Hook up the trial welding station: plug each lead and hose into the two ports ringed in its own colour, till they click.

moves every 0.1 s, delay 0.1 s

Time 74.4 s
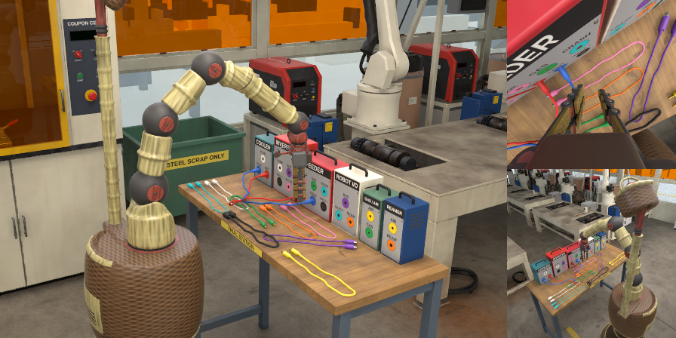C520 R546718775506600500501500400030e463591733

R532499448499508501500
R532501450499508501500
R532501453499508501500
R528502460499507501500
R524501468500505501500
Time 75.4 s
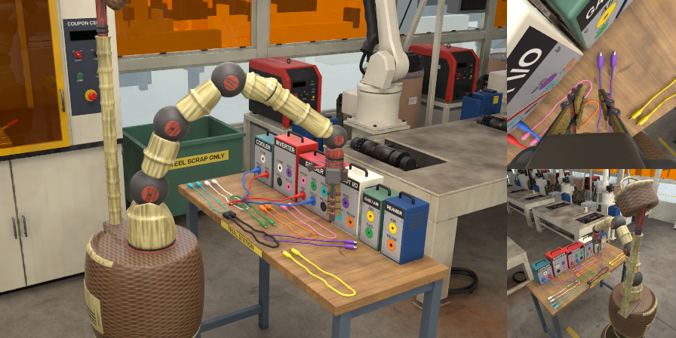C520 R570720739502600500480500402030e479597720

hold
R499499500500500500500
R499498500
hold
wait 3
R498498502
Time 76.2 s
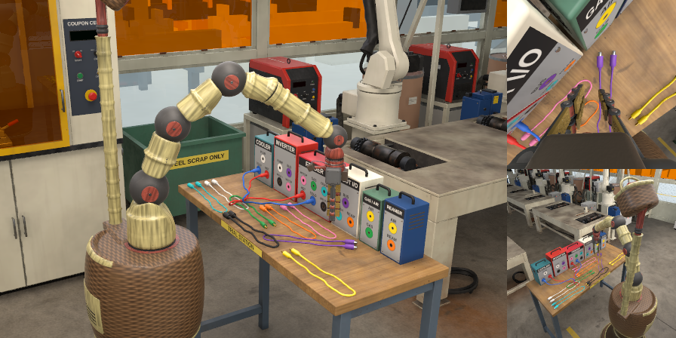C520 R570720739502600500480500402030e479597720

hold
hold
hold
R499504500500493500487
R500508501500485500500
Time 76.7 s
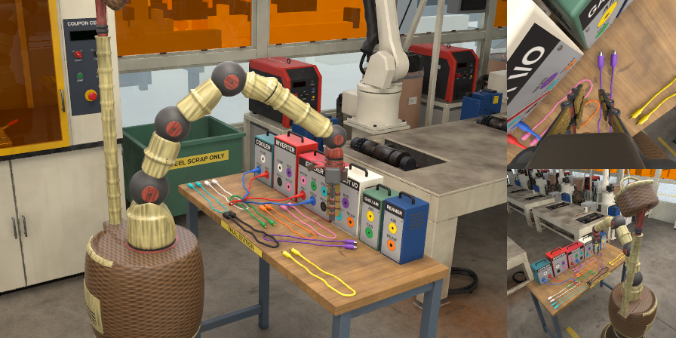C520 R570720740502600500481500402030e479597721

R500511501500481500500
R500511502500481500500
R499511501500482500500
R499511502500482499500
R499513501500483499500
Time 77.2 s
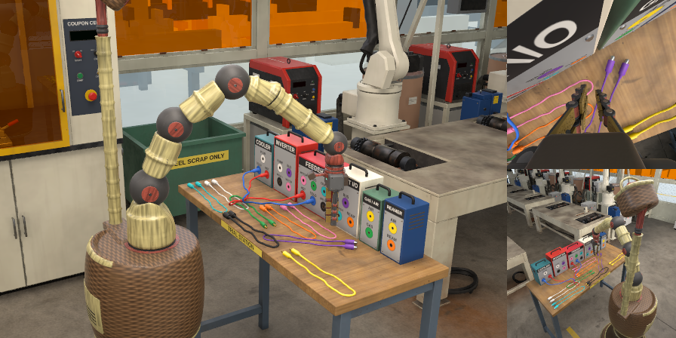C520 R571726740501600500513500401017e482599721

R499516501500486500500
R500519501500492500500
R500520500
R498521500
R498518500
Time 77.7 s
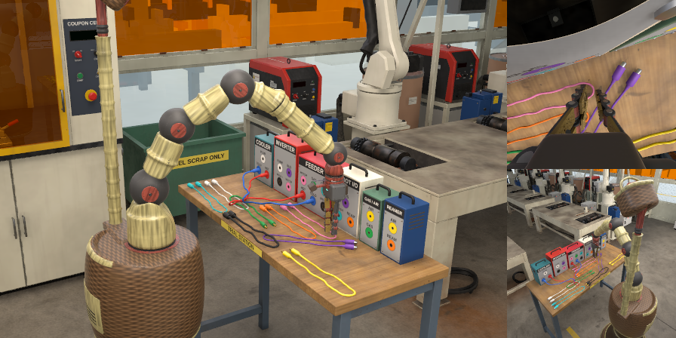C520 R571737741502600501529500404017e487604722

R498511500
hold
R499504499500499500483
hold
R499504499499500499500
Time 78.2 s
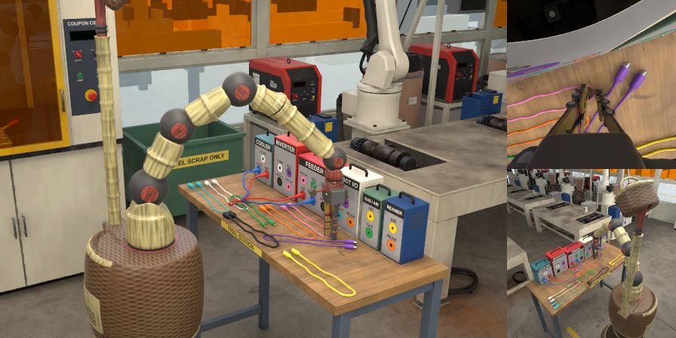C520 R571739741501600501530501405017e488606723

hold
hold
hold
R499503498
hold
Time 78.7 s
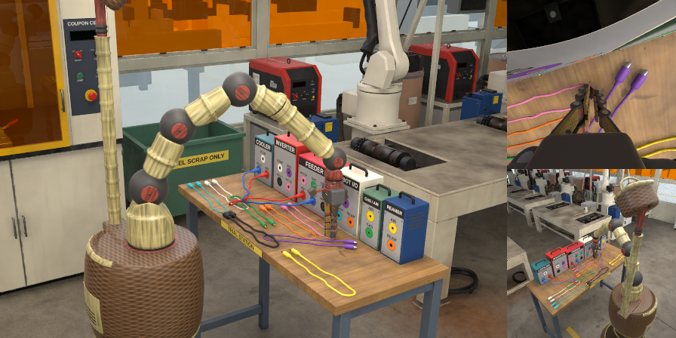C520 R571739742501600501529500404002e488606723

hold
hold
hold
hold
hold
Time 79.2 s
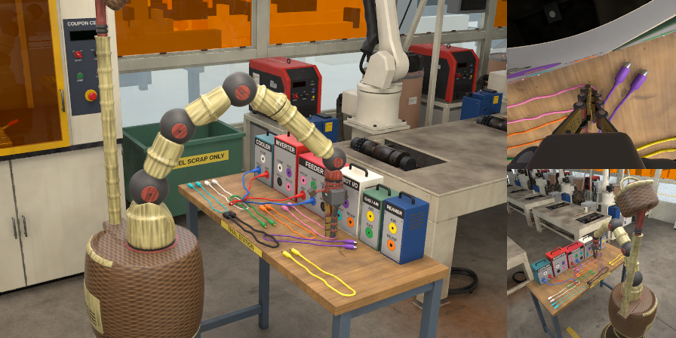C520 R571740741502600501529500404000e488606723

hold
hold
hold
R498501498500500500522
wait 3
R498502499
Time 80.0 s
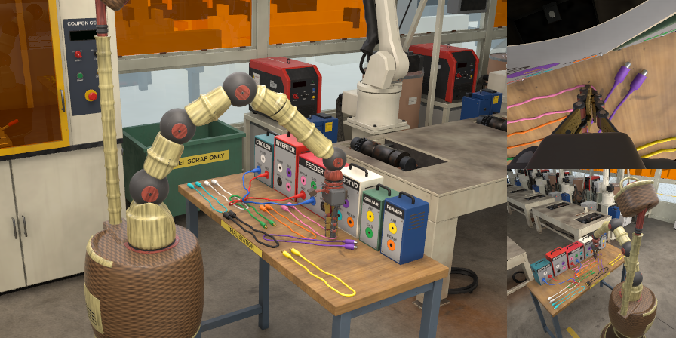C520 R571739741502600501529500404002e488605723

hold
hold
hold
hold
hold
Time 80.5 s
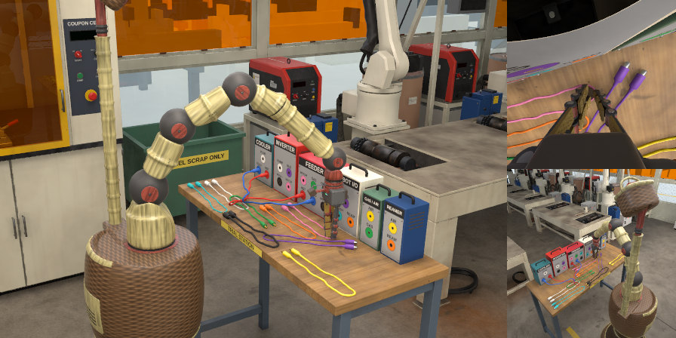C520 R571739741502600501529500404020e488605723

R498481499
R498460499500500500507
R499450500
R496458500500500500510
R497472500
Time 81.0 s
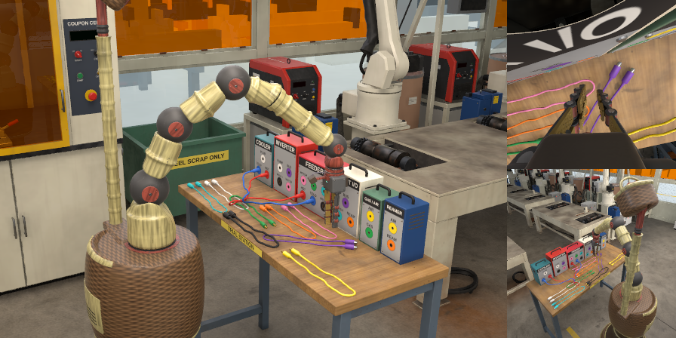C520 R570726741502600501529500404022e482600721

R499483500
R500492500
hold
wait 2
R498498500
hold
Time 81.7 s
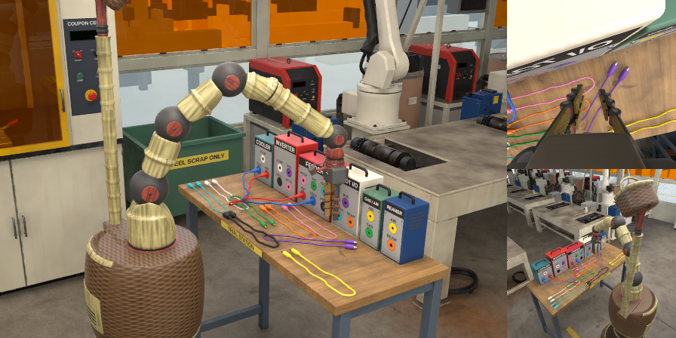C520 R570720741502600501529500404032e480597721

hold
R499506499500500500485
R500513498
R500518497
R501517498
R500518498
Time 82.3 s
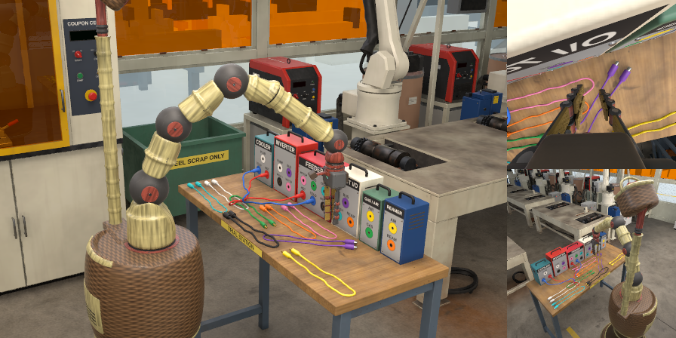C520 R571724740501600501529500404032e482599721

R499518499499500499500
R498519499
R499519500
R499520500
R500518500
